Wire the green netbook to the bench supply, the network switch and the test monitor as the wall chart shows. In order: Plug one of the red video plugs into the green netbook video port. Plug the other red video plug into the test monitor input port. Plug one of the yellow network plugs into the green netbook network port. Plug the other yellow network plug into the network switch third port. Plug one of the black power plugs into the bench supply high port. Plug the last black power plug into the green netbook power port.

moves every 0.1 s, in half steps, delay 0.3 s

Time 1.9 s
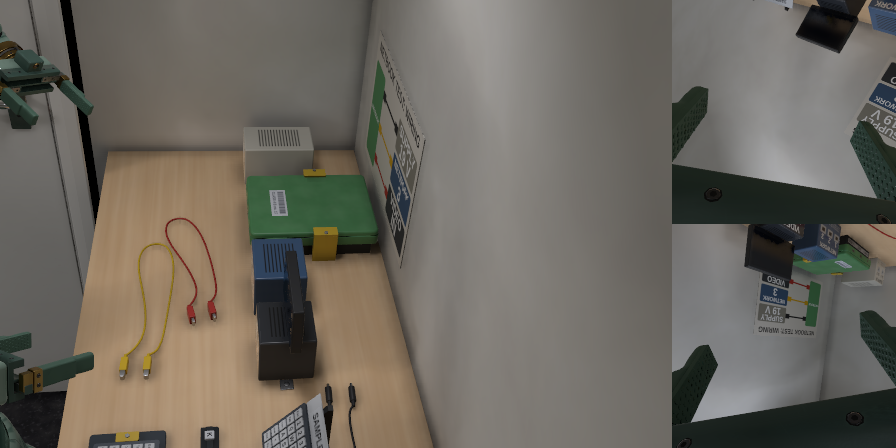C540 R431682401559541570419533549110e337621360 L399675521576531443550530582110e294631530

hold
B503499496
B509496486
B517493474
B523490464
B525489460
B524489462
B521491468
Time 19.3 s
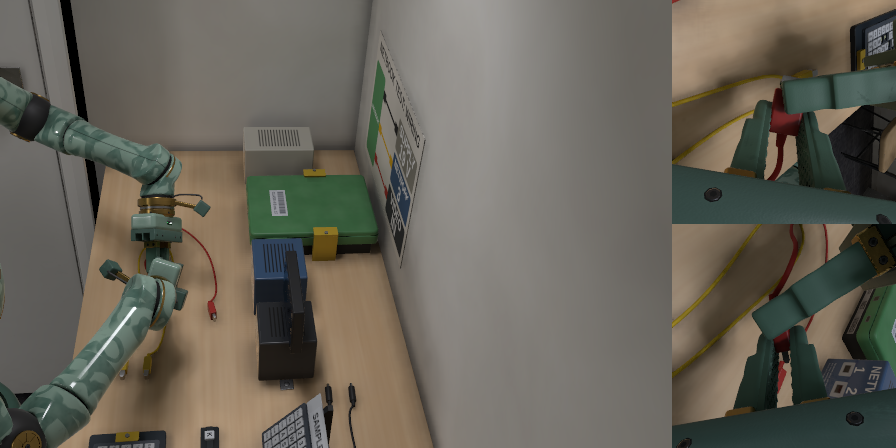C540 R445743492498561579524423560010e415708383 L440745491509571431470436430020e369701559

hold
R500496494
R500488486
R500478472
R500466458e498490460 L500498500
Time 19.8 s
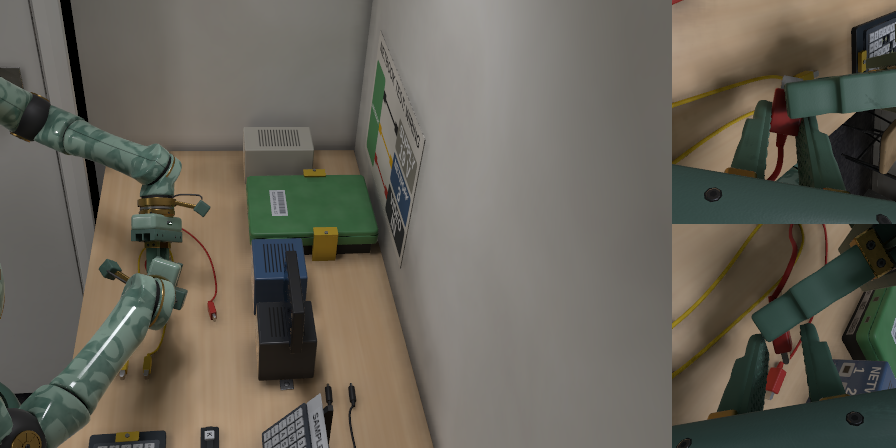C540 R445742492498561579524423560025e415708383 L440745491509572431470436429020e369701559

R500466456 L502498506502498500500
R500474466 L506498514506496498500
R502478472498502502500 L514496532512492498500
R506478472494506504500 L524494554518486498500
R512486482490512510500 L531492570524482498500e502482520
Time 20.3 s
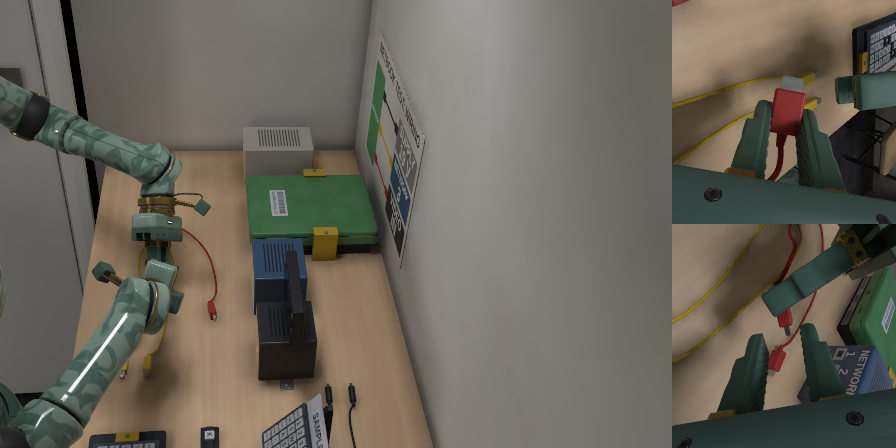C540 R445735483498561579524423560025e415706375 L440745492510573432471437428020e369701559

R518502498486518516500 L533490576528480496500
R520516512482522518500 L535490580530478496500
R520520518480524518500 L535490580530478496500
R520520520480524520503 L533490582530480496500
R522520520482524520500 L533488582530480496500
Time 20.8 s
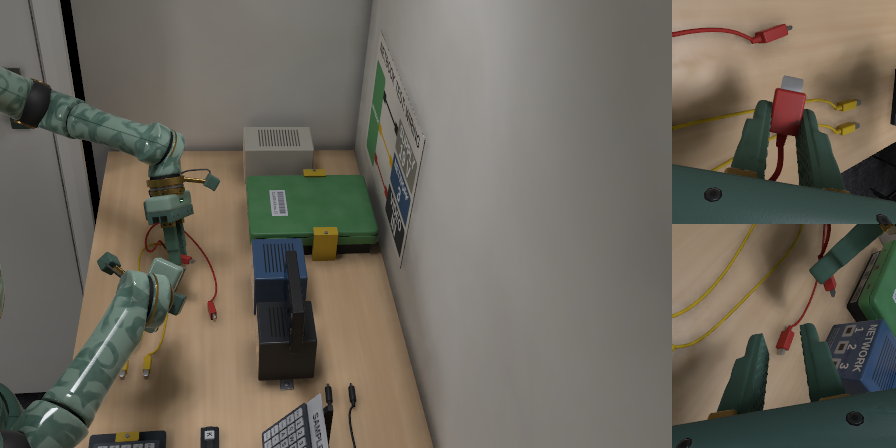C540 R449733479501568573537432563025e418703372 L448743509521584451481454413020e369697564

R522520520482524520500 L533488582530478496500
R520520520480524518500 L533488580530478496500
R518518518480524518500 L531490578528480498500
R520518518480524518500 L529490574526480498500
R520518520480524520500 L523490560522484496500
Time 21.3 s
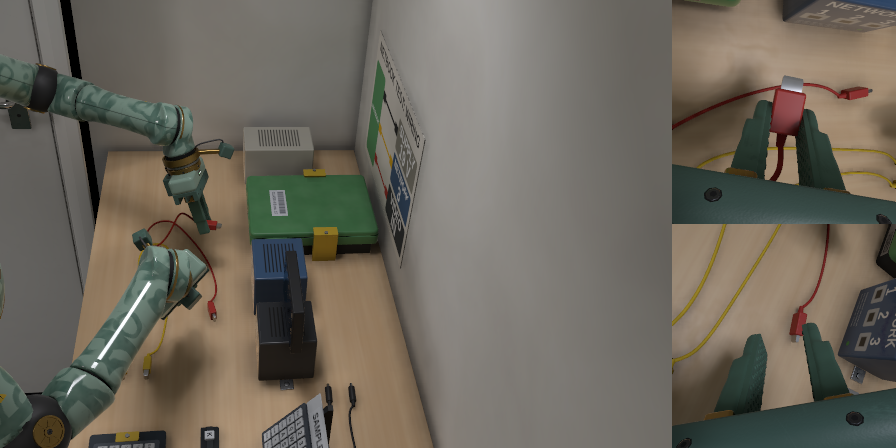C540 R454739484502580560563453561028e424702384 L457740531531593481499480402020e372691568

R520518520480524520500 L516492538516490498500
R518518518480524518500 L508494520508494498500
R518518518480524518500 L502498506
R518516518482524518500
R518516518482524516500
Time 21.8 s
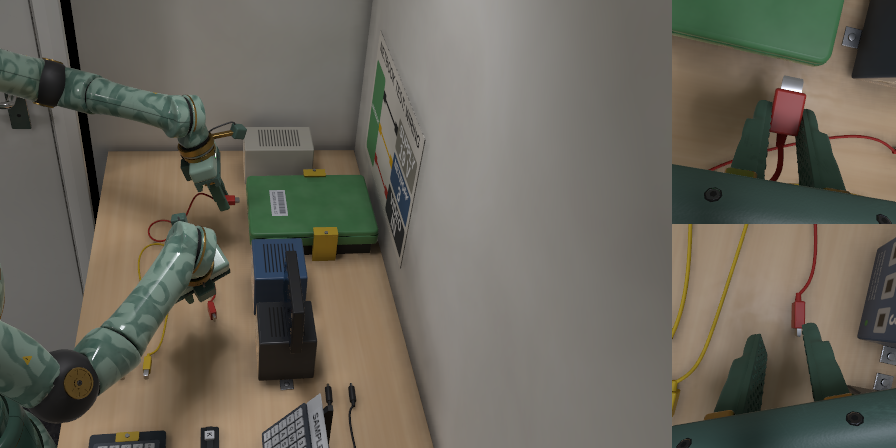C540 R460744490498590543583477551028e429698399 L464738547534594504513500401020e376688569

R514512514486520514500
R508508508490512510500
R504502504494506504500
hold
hold
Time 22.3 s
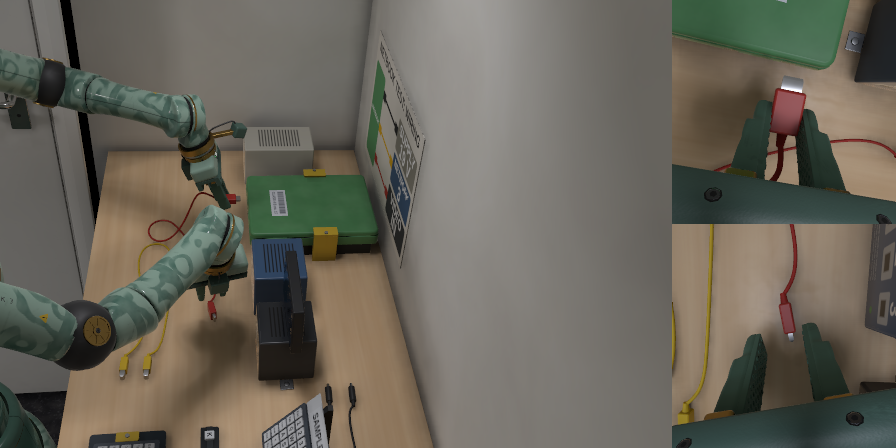C540 R464749494490595530594499535028e431692415 L464738548535594505514500401020e376687569

hold
hold
L500516500
L500536500
L498558498
L498570498
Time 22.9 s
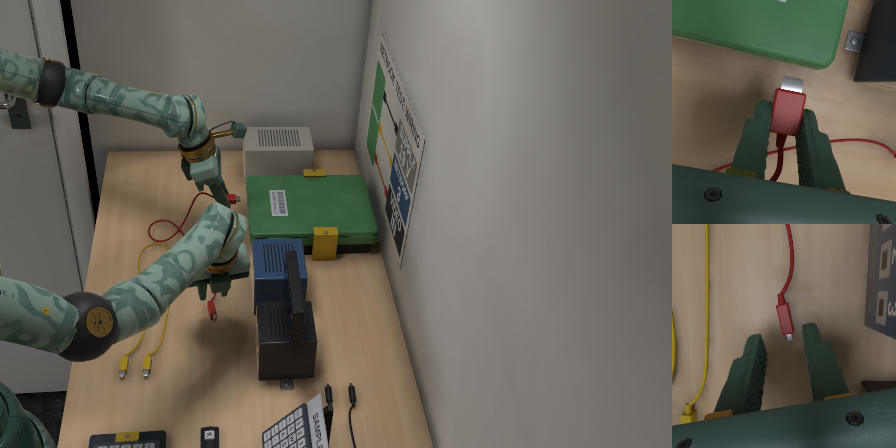C540 R465749495490595529594500533028e432691418 L464738548535594504514500401020e376687569

L502564498
L508548502
L510530502
L510512502
hold
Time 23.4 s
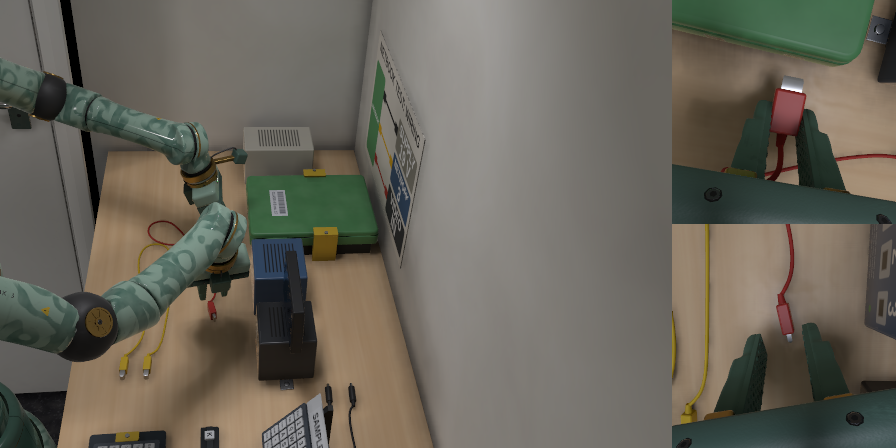C540 R465749495490595529594500533028e432691418 L465754547534594504514500401020e376693564

L500500500502500500500
hold
hold
L504502502
L510504502
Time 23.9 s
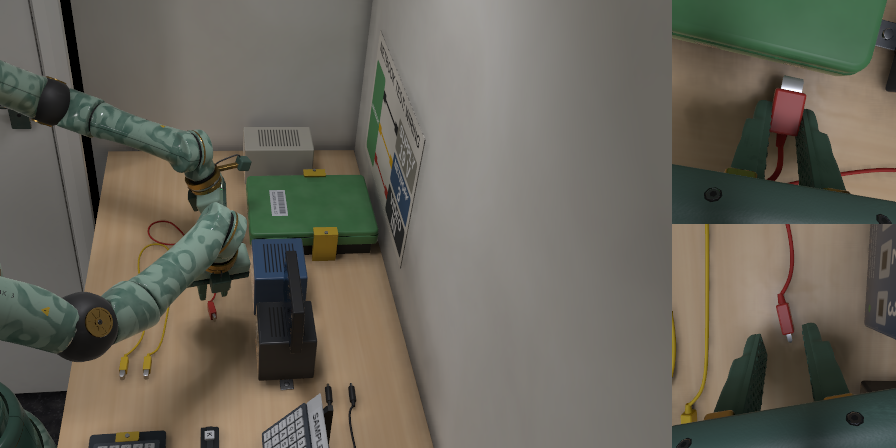C540 R465749495490595529594500534028e432691418 L466757548534594505513500401020e378694562

L510504500
L508502500
L506502502
L506500502
R500500500 L508498502
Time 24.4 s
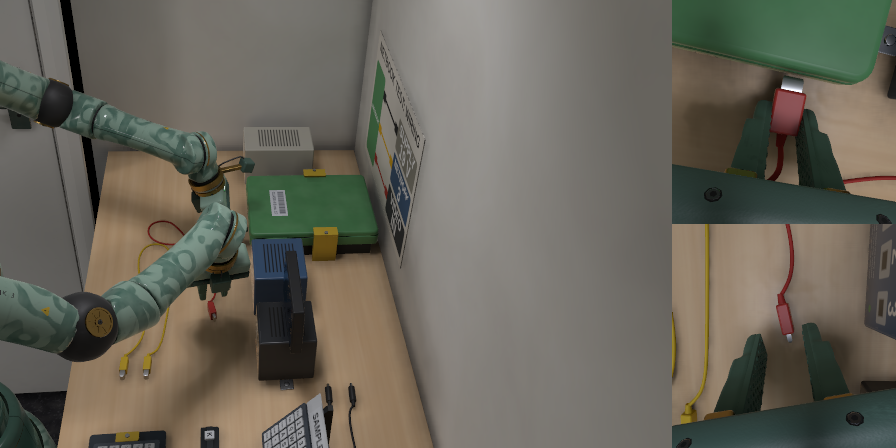C540 R465749495490595529594500533028e432691418 L468758548534594505514500401020e379694561

L514496502
L522496504
L528494504
L524494504
hold
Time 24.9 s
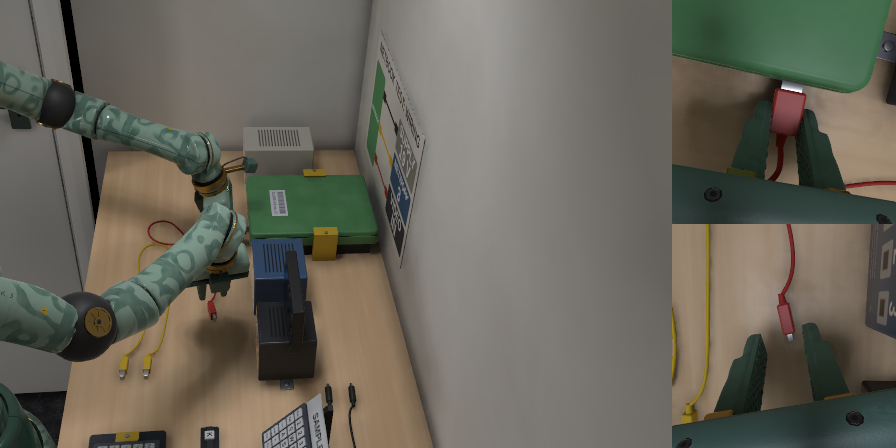C540 R464749495490595529594500534028e431691418 L469758548533594505513500401020e381694560

hold
L506496502
L496496500
L494496500
hold
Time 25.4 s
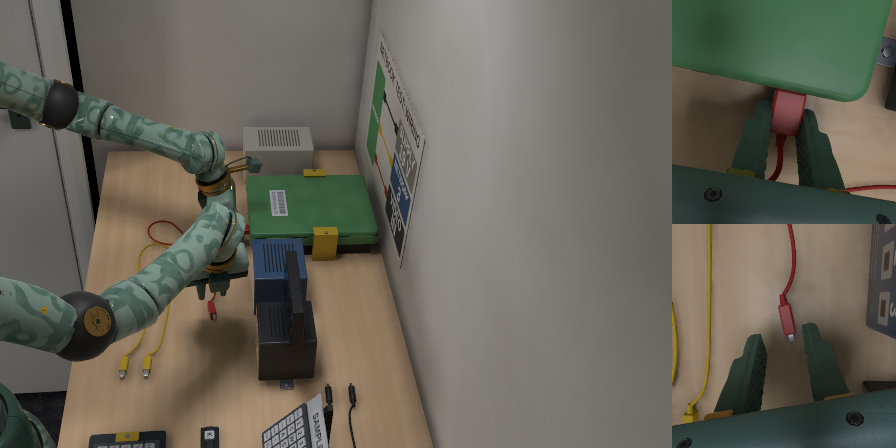C540 R464749495490595529594500534028e431691418 L471758549533594505513501401020e383693559

hold
hold
R498508500 L496496500500500498516
R498520500498500500500
R498534500496500498500 L492488500
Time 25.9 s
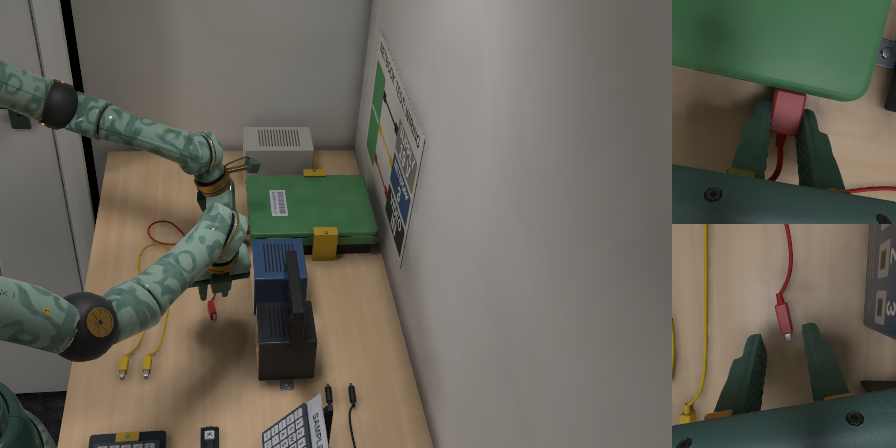C540 R465749495490595529594500533028e432691418 L471758549534594505513500401020e382694560

R498542500494500496500 L488476500
R498546500494500498500 L482456498
R498546500494500498500 L478454494500500500500
R500536500 L482466482494504502500
R502524500498500498500 L482480464486508504500
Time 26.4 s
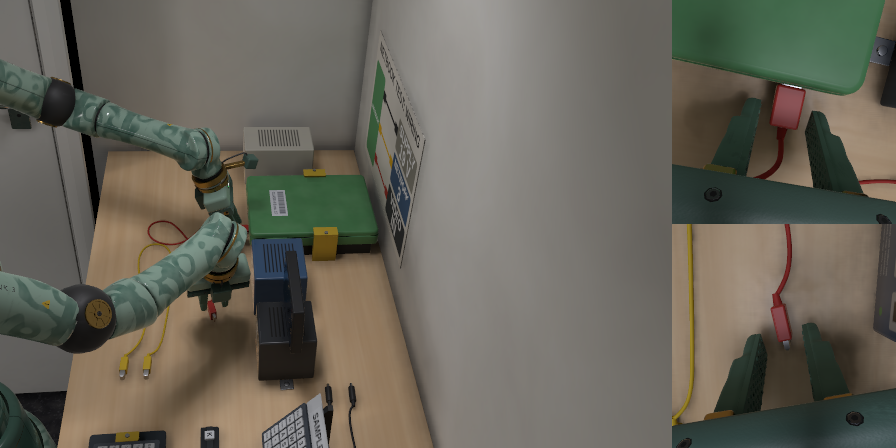C540 R465758495491596525594500534028e430691422 L469755549535594505513500401036e380693561

R500512498 L475482440478516504500
L467478424472520504500
L463474416470522504500
L463474414468522504500
L463474414468522504500
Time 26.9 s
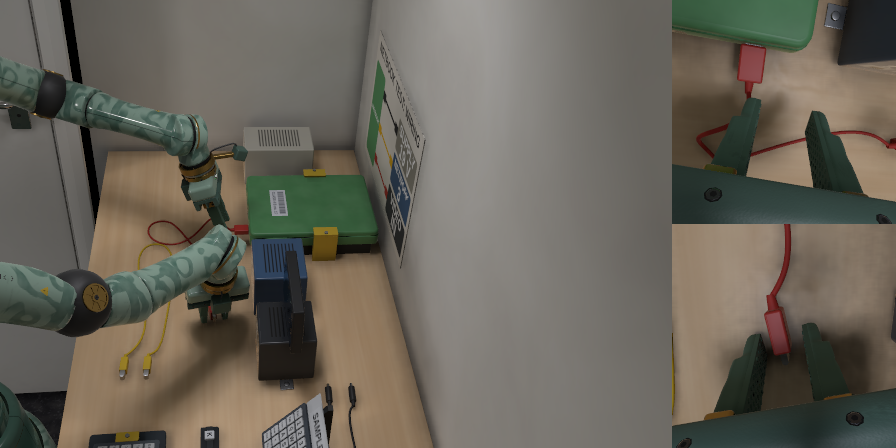C540 R465765495491597523594501534028e427690428 L463747538533594491505488401036e376692565

L463474416468522504500
L461472414466524506500
L461470414466524506500
L461470414468522504500
L463472418470522504500
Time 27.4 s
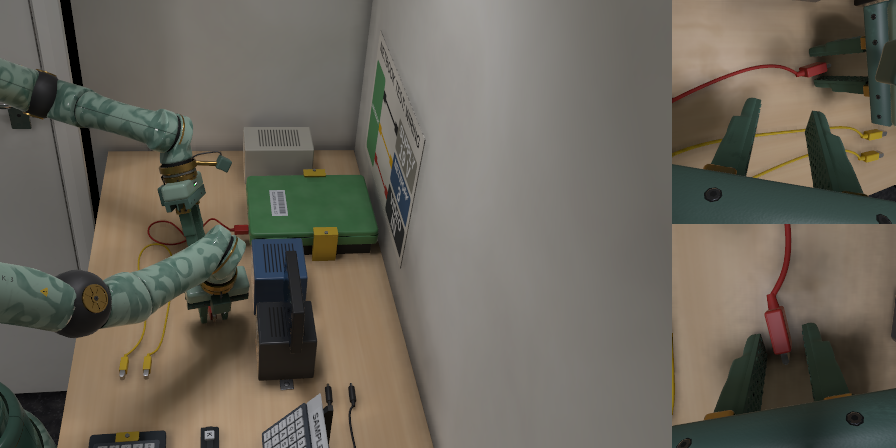C540 R465765495491597523594500534028e427690428 L453740516525587458486460409036e372693566

L471478436474518504500
L478484456482512502500
L488490478490506502500
hold
hold
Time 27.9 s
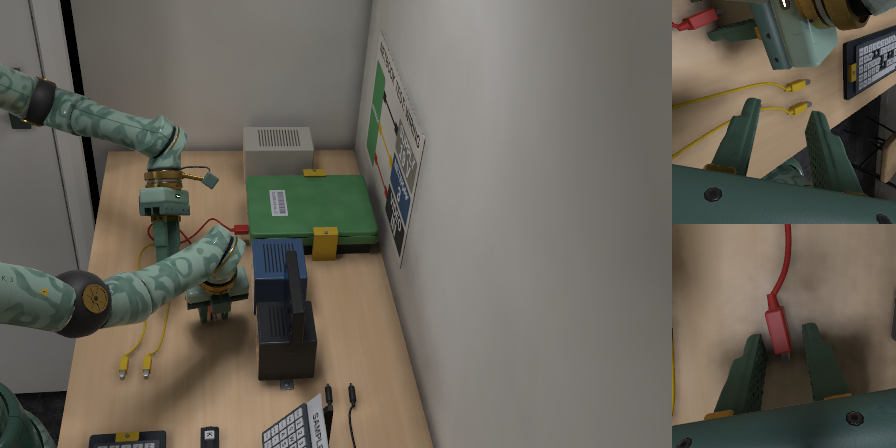C540 R465765495491597523594500534028e427690428 L444733496511574433473438426036e372695564

L500500500
R500498500500500500471
hold
hold
hold
hold
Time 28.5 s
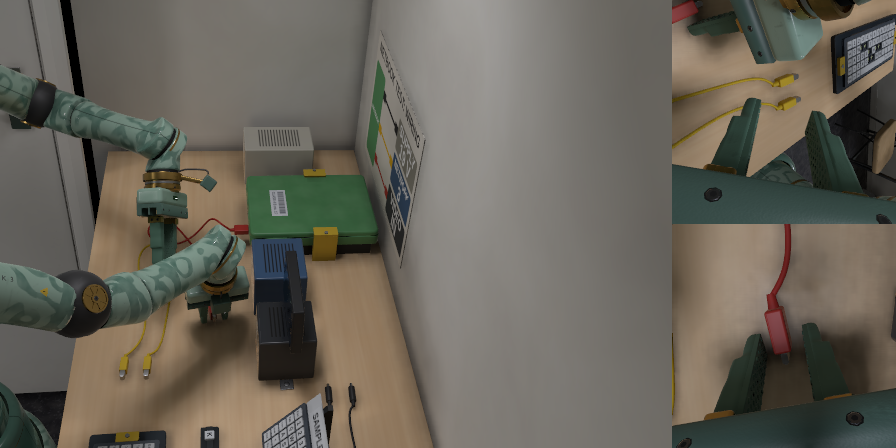C540 R465765495491597523594500534020e427690428 L443732494510572431472436429036e372696563

R500490500
R500478500500498498500
R498466498502496498500
R494458494504494496500
R490462490510488490500
R488474484516482486500
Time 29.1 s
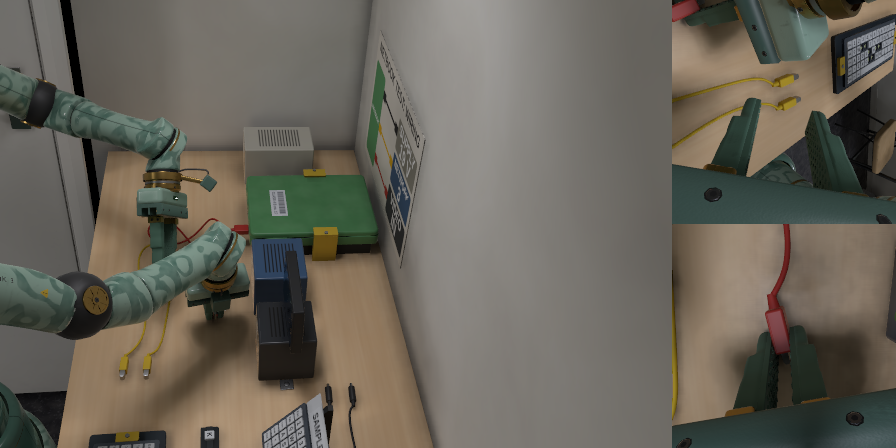C540 R465763495492597523594500534010e428690426 L443732494510572431472436429036e372696563

R484482482518478484500
R482486482520474482500
R482486482520474480500
R484486480520474480500
R484486480520474480500
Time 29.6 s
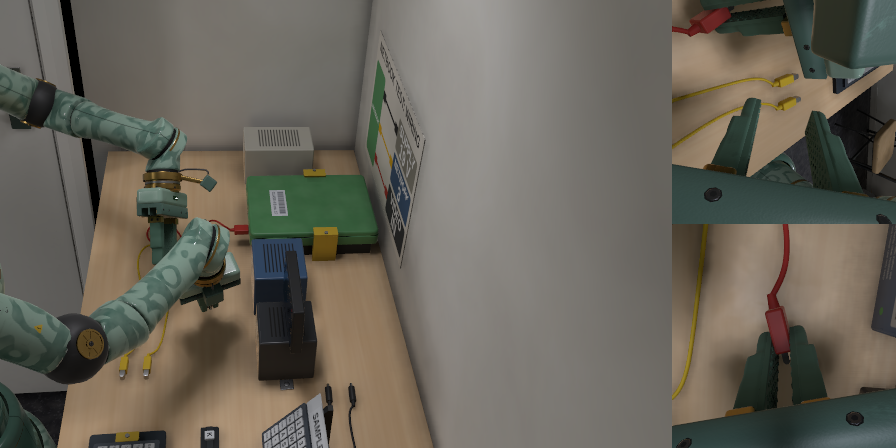C540 R462754492499595532588486545010e429696411 L443732494510572431472436429036e372696563

R482486482520476480500
R482484482520476480500
R482484480522474482500
R482484480522474482500
R482484482520476480500
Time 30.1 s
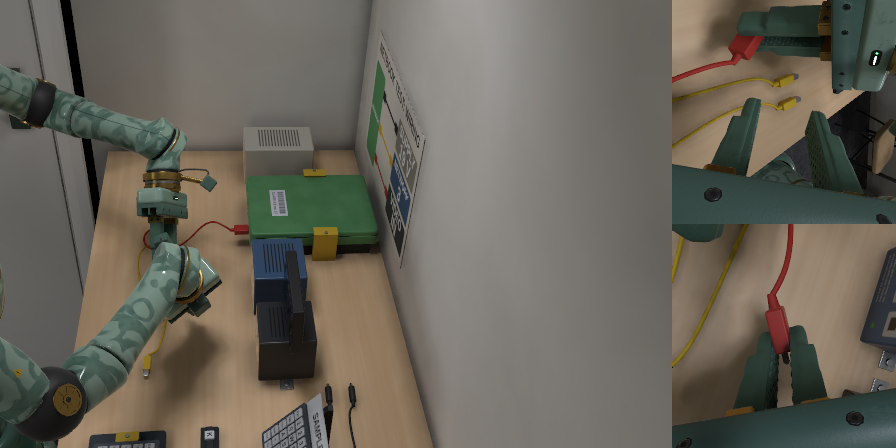C540 R458750487507586550569460560010e425702393 L443732494510572431472436429036e372696563

R480484482520476480500
R480484480520476480500 L500500498
R482486480520476480500 L504500486
R484486482518478484500 L508498472
R488490488514484488500 L510498466
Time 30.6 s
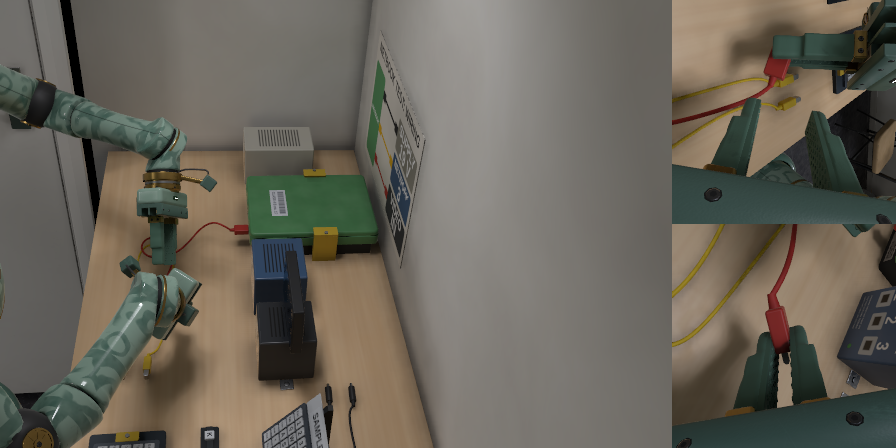C540 R453746482508574567545437564010e421703378 L443732494510572431472436429036e372696563

R492494492508490492500 L510500468e516512476
L506500482
R498498500 L502500494
L500498500
hold
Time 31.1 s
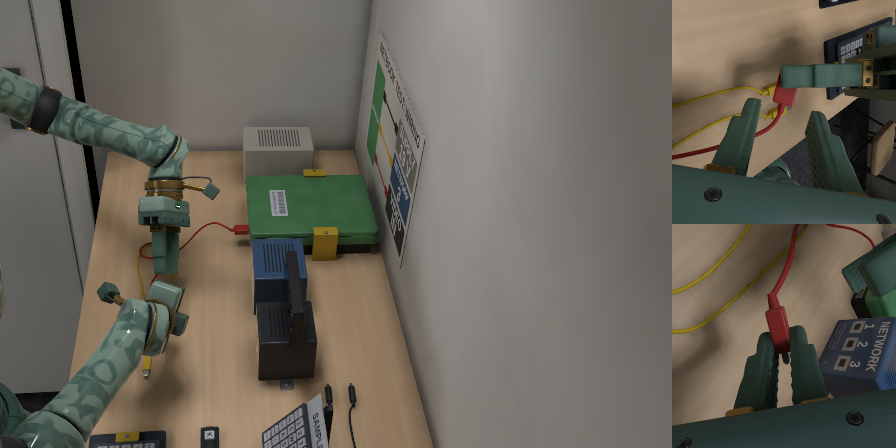C540 R450743478505563578524424560010e418702369 L445732487510572431472436429036e376698559

hold
hold
L498508494
L494518486500502498500
L490530474
L490538468500502498500
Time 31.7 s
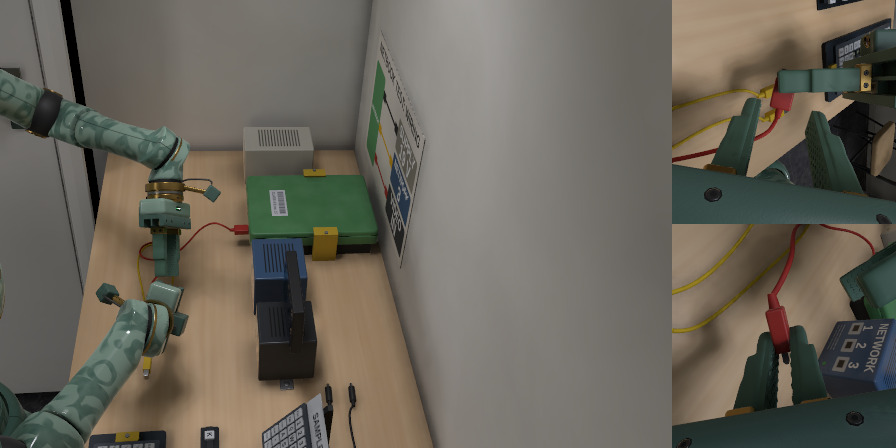C540 R449743478505563578524424560010e418702369 L445732487510572431472436429036e376698558

L494540466
L498534470
L500524478
L500514486
L500506492
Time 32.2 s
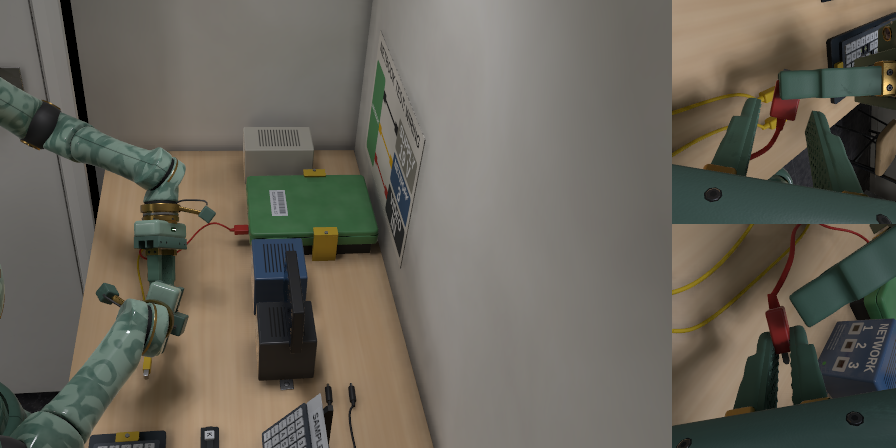C540 R449743478505563578524424560010e418702369 L444741480509572431470436429036e375703553

hold
hold
hold
L498498500498500500464
hold
L500500502
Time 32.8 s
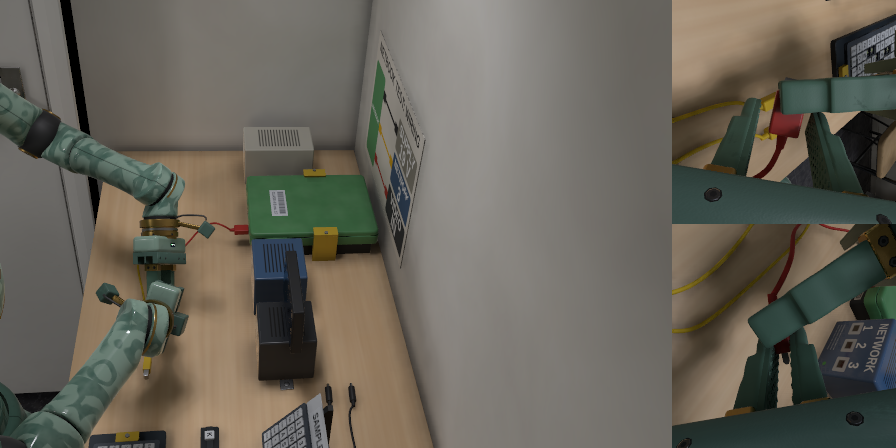C540 R449743478505563578524424560010e418702369 L444745476509572431470436429036e375704550

hold
R498498498500500500515
R498498498
hold
hold
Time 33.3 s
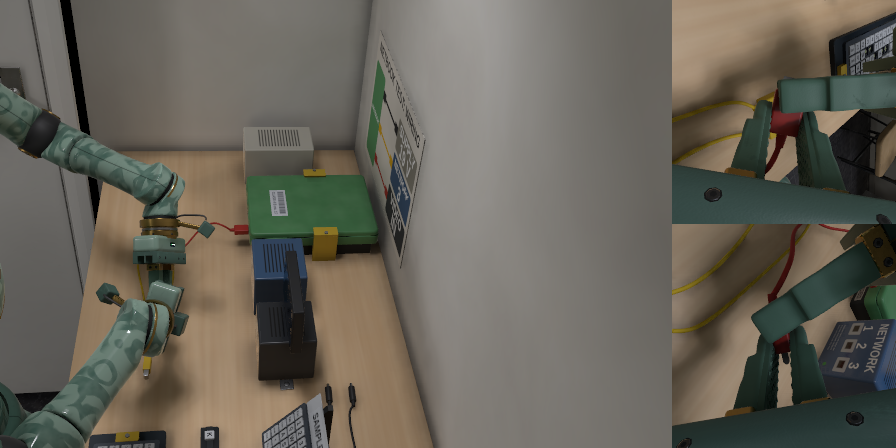C540 R450743478505563578524424560010e418702369 L444745476509571430470435430020e375705550

R500496496
R498490486
R496478472
R496466458
R496464456 L502498498502498498500
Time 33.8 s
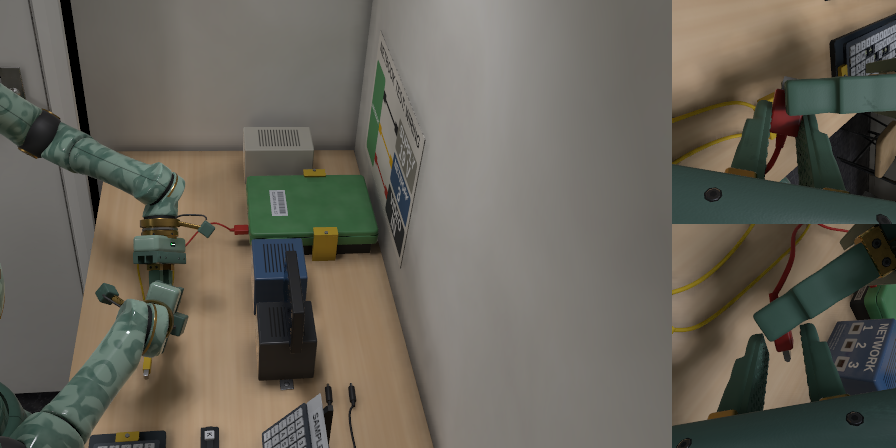C540 R449742477505563578524424560025e418701368 L444745476509571430470435430020e375705550

R498472466 L508498498506496498500
R496478470500502502500 L518496498512492498500
R494478464496506506500 L530494498520486498500
R490484466494514512500 L538492496526482498500
R488498476490520516500 L542490496528480498500
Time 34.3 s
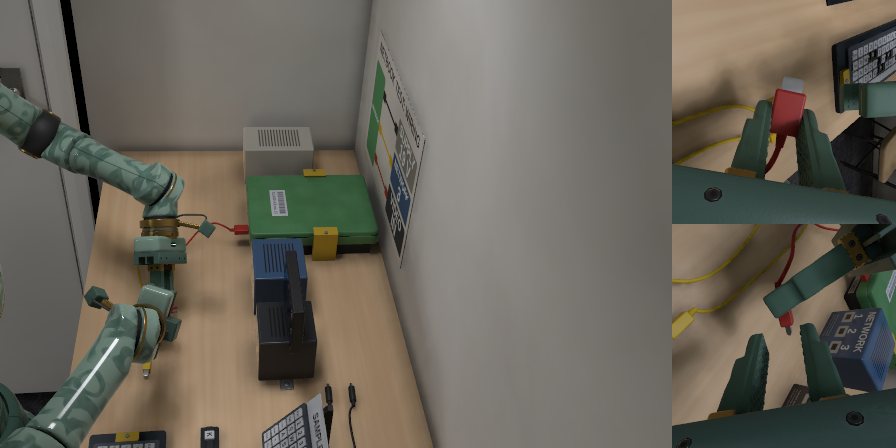C540 R449735467505563578524424560025e418696358 L445745476512573433471438427020e376704550

R484510486488524518500 L542492498530478496500
R484514492486526520500 L542492500530478496500
R482514492486526522500e490516510 L542488500528480496500
R482516490486526522500 L544488498530480496500
R482516490486526520500 L542490498530478498500
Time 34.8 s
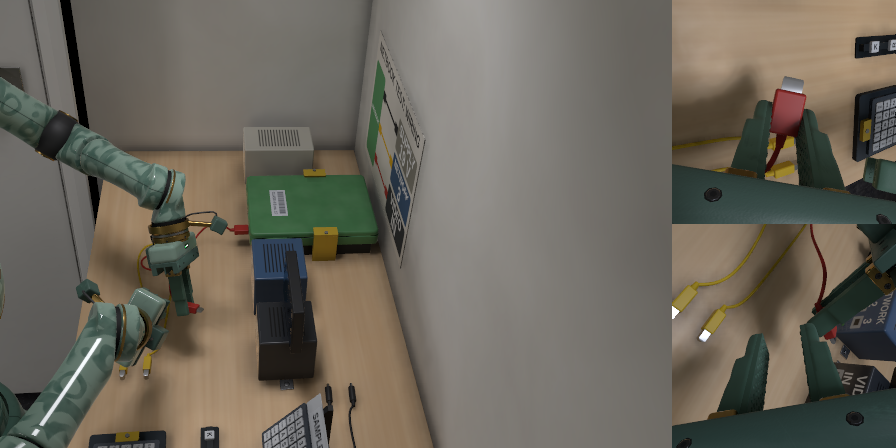C540 R445734460509570571544433560025e416694353 L456743476524587456485459410020e385702545

R482516490486526520500 L542488500530478496500
R482516490484528522503 L540486500528480496500
R480516490486528522500 L538488500528480496500
R480514490486526520500 L530490500522484498500
R480516490486526522500 L518492498514490498500
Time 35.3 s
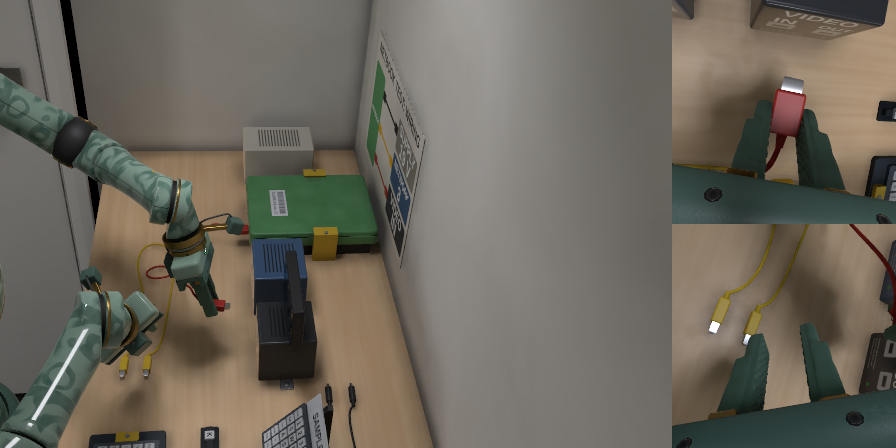C540 R441738457511580559570452553025e414697356 L468740476532594487503485401020e397697534

R482514490486526522500 L510494500508494498500
R480514492486526520500
R480514490484526520500
R480516490484526520500
R480514492486526520500
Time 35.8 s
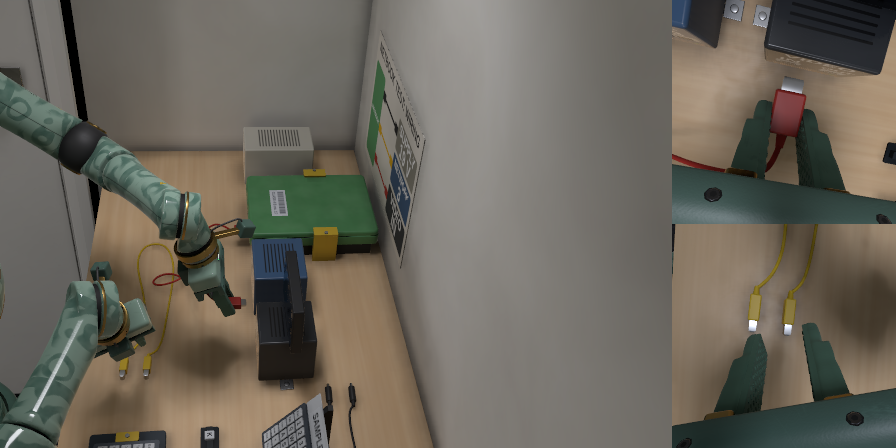C540 R436742455507589545589475537028e414700359 L474738476534594505514500401020e404693524

R480512490488524520500
R484510492490520516500
R490506496492514510500
R494504498496506506500
R498502498498502502500
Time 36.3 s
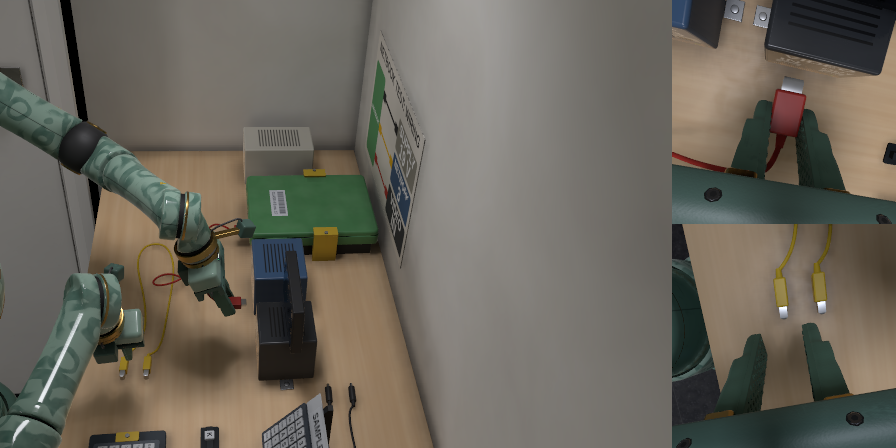C540 R430746452499594533599496516028e415701363 L474738476534594505514500401020e404693524

hold
hold
L500516500
L500536500
L500556498502500498500
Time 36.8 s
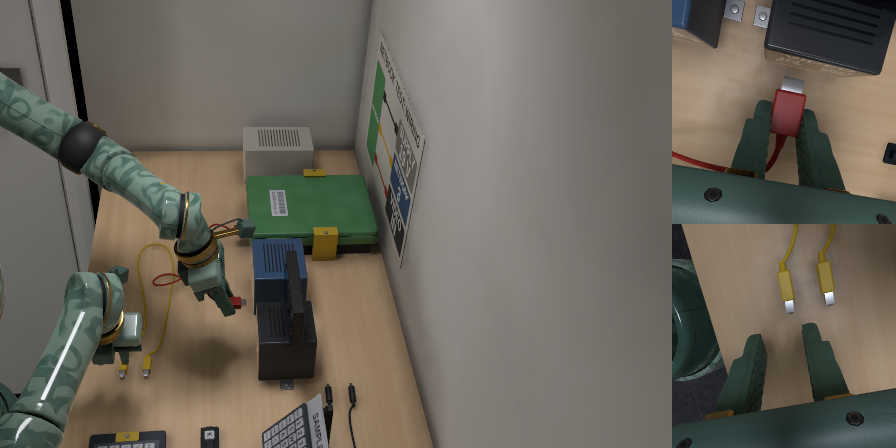C540 R429747451497595530599500511028e415701364 L474738476534594505514500401020e404693524

L500570496
L504564498500500498500
L508548502
L510528504500500498500
L510512502
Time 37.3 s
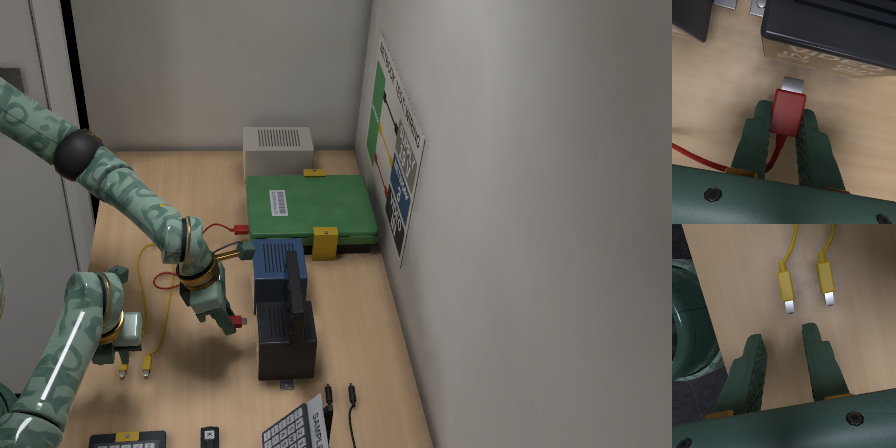C540 R429747452497595530599500511028e415701364 L474751475534594506514501401020e403695522

R498498500 L506502500
hold
hold
hold
L504504500
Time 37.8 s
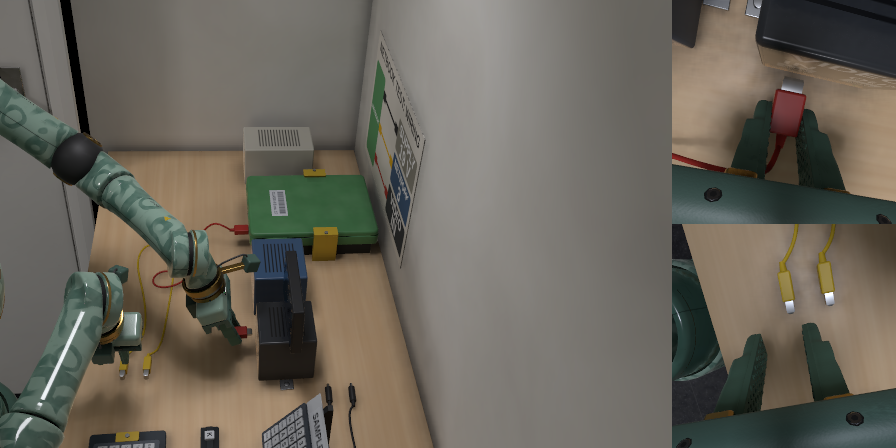C540 R429747452497595530599500511028e415701364 L477757476535593506514501401020e403696519

L508506500
R500500500 L508504500
L506504502
L506502502
L506500502
L510500502
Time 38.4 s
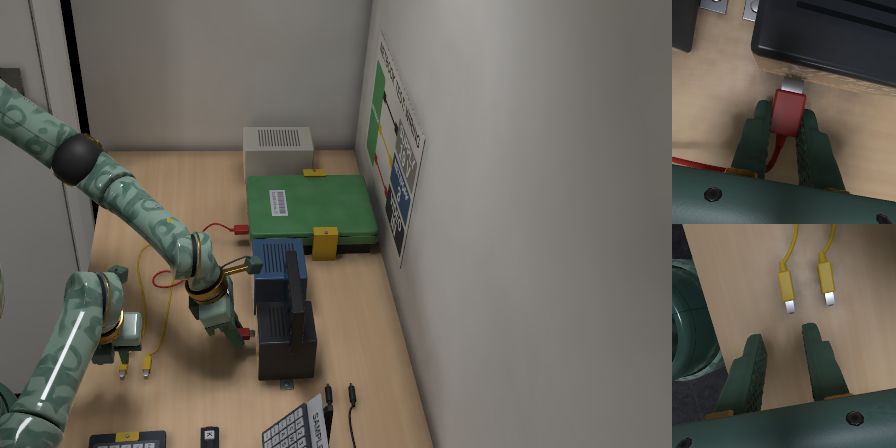C540 R429747452497595530599500511028e416701364 L478758476535593506514501401020e403695518

L514498502
L520496504
L526496506
L524496506
hold
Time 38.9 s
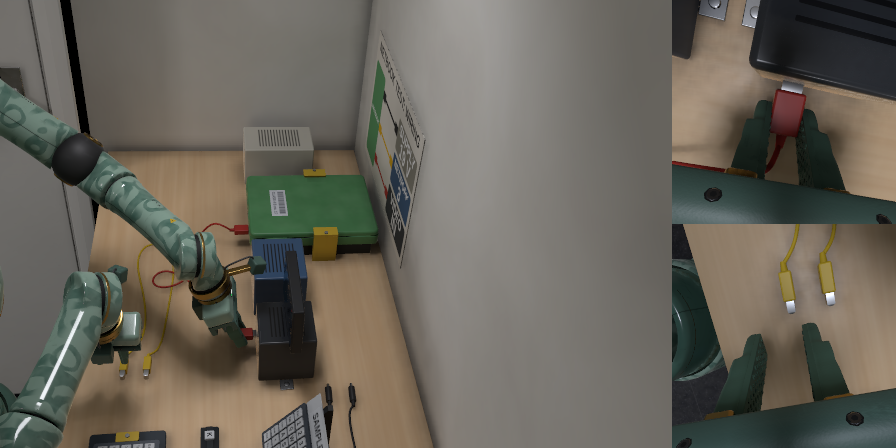C540 R429747452497595530599500511028e415701364 L479758476535594506514501401020e404694517

hold
hold
L506498502
L496500500
L494500498
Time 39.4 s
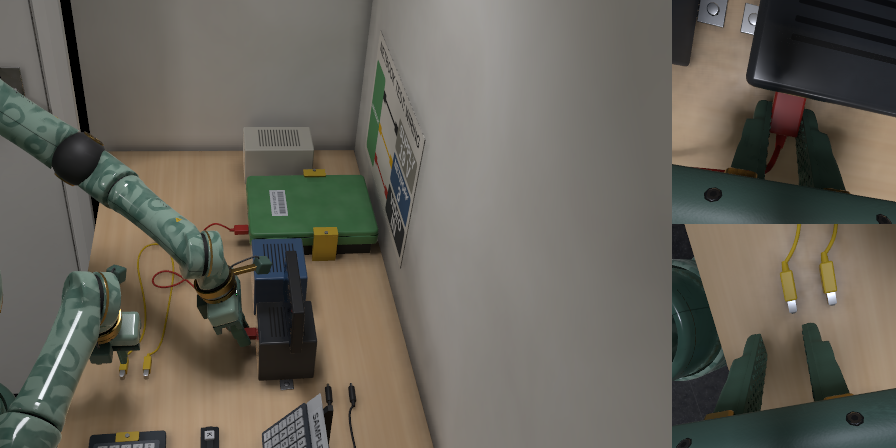C540 R429747452497595530599500511028e415701364 L481758477533594505513501401020e405693515

hold
hold
hold
L496500500500500500516
hold
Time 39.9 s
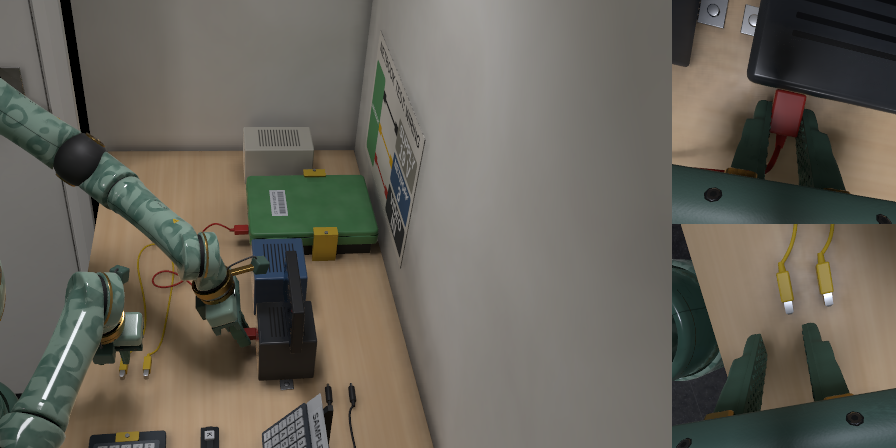C540 R430747452497595530599500511028e416701364 L481758477535593506514501401020e405694517

hold
L498498500
L498498500
L496490498
R500500502 L492478498
